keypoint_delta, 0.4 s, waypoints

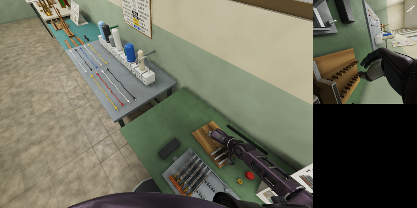R 338 687 270, 29 86 43, -79 -4 61, 16, tips 13 25 104, 20 53 105, 5 54 105, -9 34 55, -18 32 50. Base. Camera 795, 0 80 59, 100 0 0

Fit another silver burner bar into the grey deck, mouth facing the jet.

R583495509462527424486529434t500501500i500500500m500500500r500500500l501500500 B500500500
